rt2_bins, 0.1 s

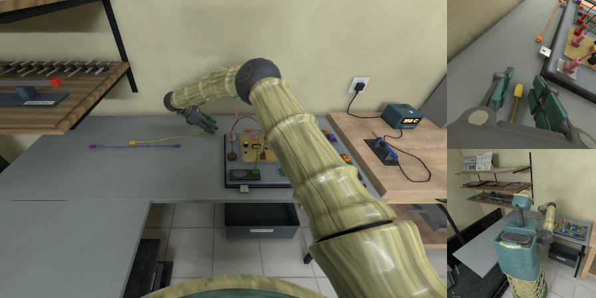R 943 -136 898, 1 -72 -70, -100 0 -1, 40. Base. Head -12 42. Camera 132 -17 1487, 72 -16 -67, -21 -98 0

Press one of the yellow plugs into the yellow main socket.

0 128 130 129 115 128 129 164 128 128 128 128 128
